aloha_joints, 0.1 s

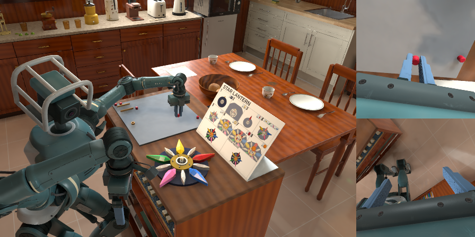R joints 2 134 25 97 -42 105 -157, 330 -349 280, 0 0 -100, 0 -100 0, 110. L joints 100 66 -85 82 -88 105 -52, 475 443 68, -1 0 -100, 93 37 -1, 15. Torso joints 252. Base. Camera 470 -877 911, 0 83 -55, 100 1 2
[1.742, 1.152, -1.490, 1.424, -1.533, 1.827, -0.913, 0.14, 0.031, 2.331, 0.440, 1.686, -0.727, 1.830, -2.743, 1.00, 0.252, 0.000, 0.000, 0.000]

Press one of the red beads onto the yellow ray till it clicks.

[1.756, 1.116, -1.470, 1.464, -1.514, 1.858, -0.832, 0.00, 0.031, 2.329, 0.439, 1.689, -0.728, 1.827, -2.742, 1.00, 0.253, 0.000, 0.000, 0.000]
